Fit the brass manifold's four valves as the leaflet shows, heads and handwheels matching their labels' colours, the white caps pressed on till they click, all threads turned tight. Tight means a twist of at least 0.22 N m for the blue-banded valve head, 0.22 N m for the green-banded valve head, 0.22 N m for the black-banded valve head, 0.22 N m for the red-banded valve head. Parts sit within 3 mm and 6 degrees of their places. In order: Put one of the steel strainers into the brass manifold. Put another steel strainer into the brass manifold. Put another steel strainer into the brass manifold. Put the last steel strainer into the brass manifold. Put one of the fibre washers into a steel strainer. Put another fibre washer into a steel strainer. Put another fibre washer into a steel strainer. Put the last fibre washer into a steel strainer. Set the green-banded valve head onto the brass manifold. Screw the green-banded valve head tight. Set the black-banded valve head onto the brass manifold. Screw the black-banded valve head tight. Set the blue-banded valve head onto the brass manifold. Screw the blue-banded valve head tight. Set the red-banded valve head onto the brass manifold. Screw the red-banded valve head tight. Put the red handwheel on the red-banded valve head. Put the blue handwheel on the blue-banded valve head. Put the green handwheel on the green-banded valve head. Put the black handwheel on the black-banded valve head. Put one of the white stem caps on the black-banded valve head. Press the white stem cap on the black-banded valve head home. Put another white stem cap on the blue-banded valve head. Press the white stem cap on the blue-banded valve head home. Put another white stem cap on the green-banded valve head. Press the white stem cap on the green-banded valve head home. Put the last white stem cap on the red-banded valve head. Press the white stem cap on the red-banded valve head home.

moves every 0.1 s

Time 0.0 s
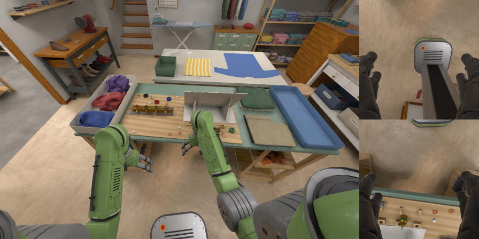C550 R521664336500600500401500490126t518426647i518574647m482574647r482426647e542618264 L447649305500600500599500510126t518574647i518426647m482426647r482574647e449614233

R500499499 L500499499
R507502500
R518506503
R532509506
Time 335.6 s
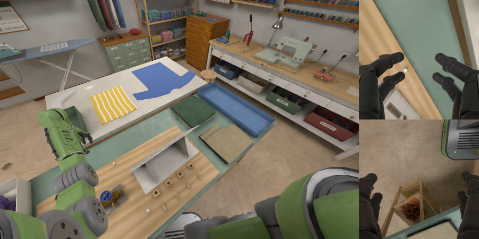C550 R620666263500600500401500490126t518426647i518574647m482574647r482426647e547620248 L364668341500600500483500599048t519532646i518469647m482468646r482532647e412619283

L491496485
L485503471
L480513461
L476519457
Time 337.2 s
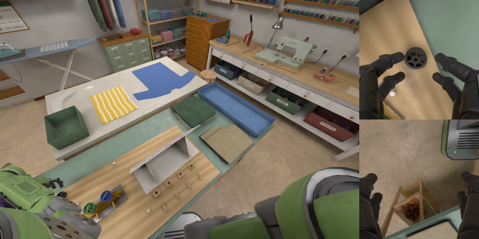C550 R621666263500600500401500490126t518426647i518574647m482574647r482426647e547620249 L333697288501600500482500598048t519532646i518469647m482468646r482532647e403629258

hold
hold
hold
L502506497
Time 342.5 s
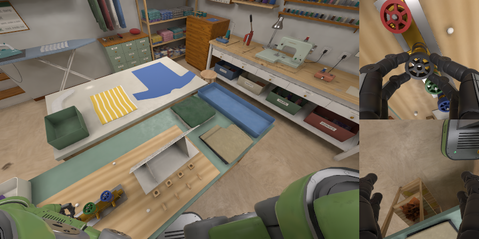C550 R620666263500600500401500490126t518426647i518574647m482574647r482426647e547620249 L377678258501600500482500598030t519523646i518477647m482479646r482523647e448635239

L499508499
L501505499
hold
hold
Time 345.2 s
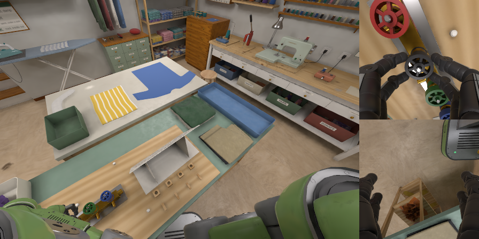C550 R620666263500600500401500490126t518426647i518574647m482574647r482426647e547620249 L377684258500600500482500598036t519526646i518474647m482475646r482526647e449637238

hold
Li500496500
hold
hold
hold
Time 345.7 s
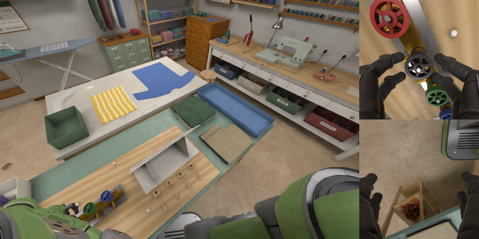C550 R620666263500600500401500490126t518426647i518574647m482574647r482426647e547620249 L376684258500600500482500598046t519531646i518469647m482469646r482531647e449637238

L500489501t499495501i500506500m500505501r500494500
L499480502500498500500t499490501m500510501
L496481507500490500500t500494500i500506499m500505500
L492486515500480500500t500494500i500506500m500506500r500494500
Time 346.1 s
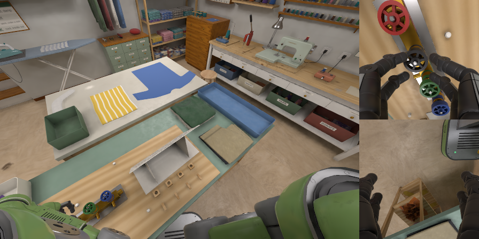C550 R620666263500600500401500490126t518426647i518574647m482574647r482426647e547620249 L375677261500600500472500596032t518523647i518475647m482476647r482525647e447635239

L489492523500472500500t500497499i500504499m500504499r500496499
L486499528500467500500t500492498i500511497m500512496r500489497
L484506529501465500500t500499499i500502499m500502499r500498499
L483512527501464500500t500495499i500507498m500507498r500492498
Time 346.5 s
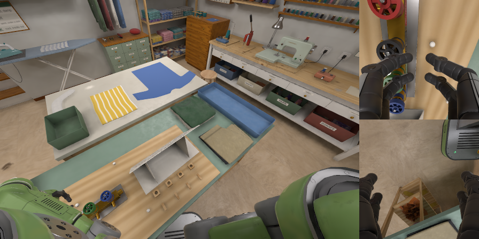C550 R620666263500600500401500490126t518426647i518574647m482574647r482426647e547620249 L369678273500600500429500570020t518518645i518482645m482483645r482518645e438637243

L484517523501464500500t500503502i500497502m500496502r500503502
L486522519501465500500
L489526514500465501500t500504501
L492528509500467501500
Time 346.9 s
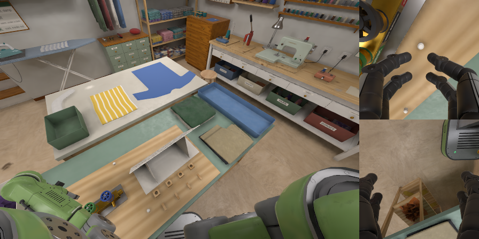C550 R621666263500600500401500490126t518426647i518574647m482574647r482426647e547620249 L363688280501600499403501525025t518520647i518480647m482481647r482520647e430641247

L495527505501477501500
L498523502501488501500m500499500
L500513500501495501500
hold
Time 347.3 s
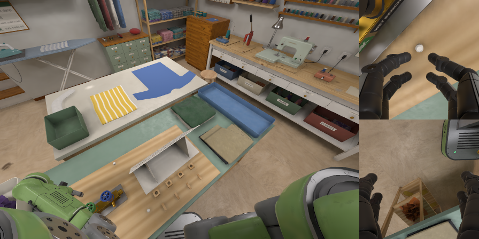C550 R621666263500600500401500490126t518426647i518574647m482574647r482426647e547620249 L362696282500600500400500507025t518521647i518480647m482480647r482520647e430643248

hold
hold
hold
hold
L500508499
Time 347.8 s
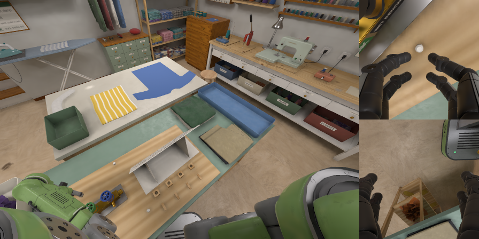C550 R620666263500600500401500490126t518426647i518574647m482574647r482426647e547620249 L362696282500600500400500508025t518521647i518480647m482480647r482520647e430643247

L500516498
L500518498
L500517499
L500514500
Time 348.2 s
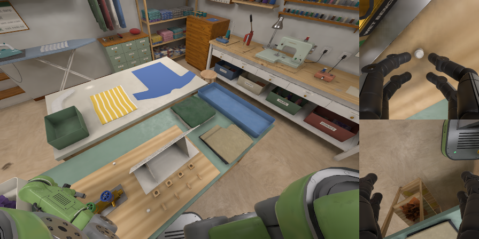C550 R620666263500600500401500490126t518426647i518574647m482574647r482426647e547620249 L362704281500600500400500508025t518521647i518480647m482480647r482520647e431644247

L501510500
L501505499
hold
hold
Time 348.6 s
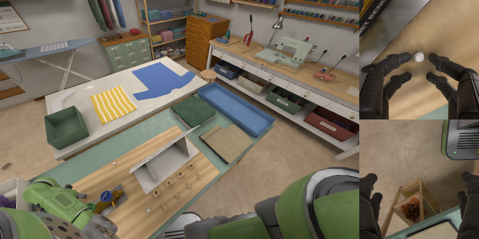C550 R620666263500600500401500490126t518426647i518574647m482574647r482426647e547620249 L362706281500600500400500508025t518521647i518480647m482480647r482520647e431645247

Lt500495500i500505500m500505500r500494500
hold
Lt500495500i500505500m500505500
Lt500495500i500505500m500505500r500493500
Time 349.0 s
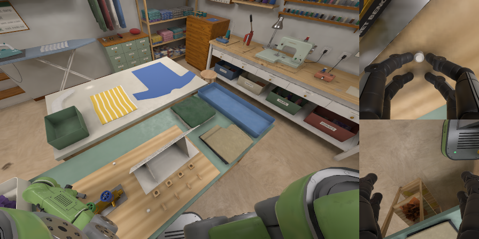C550 R620666263500600500401500490126t518426647i518574647m482574647r482426647e547620249 L362706281500600500400500508016t518516647i518484647m482484647r482517647e431645247

Lt500495500i500505500m500505500
Lt500499500i500501500m500505500r500493500
L501501500m500505500r500492499
Lt500500499m500505500r500493499
